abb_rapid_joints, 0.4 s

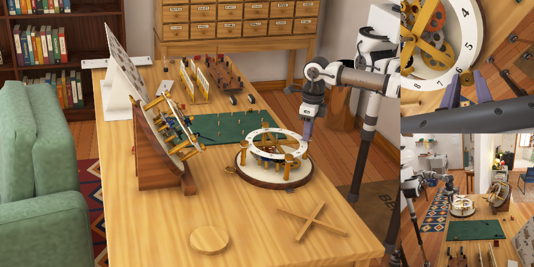R joints -101 96 83 138 81 91 -3, 511 167 109, 0 0 -100, -57 -82 0, 24. Torso joints 604. Base. Camera 1062 1468 848, -14 -87 -48, -99 14 2
MoveAbsJ [-101.2,95.8,82.9,138.4,81.0,90.5,-2.7], vmax, fine, tool0;
g_MoveTo 24.1;
Set_torso [603.5];
Set_base [0.0,0.0,0.0];

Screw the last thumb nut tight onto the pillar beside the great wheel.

MoveAbsJ [-100.4,92.2,81.6,138.2,82.1,94.3,46.1], vmax, fine, tool0;
g_MoveTo 0.2;
Set_torso [604.5];
Set_base [0.1,0.0,0.0];
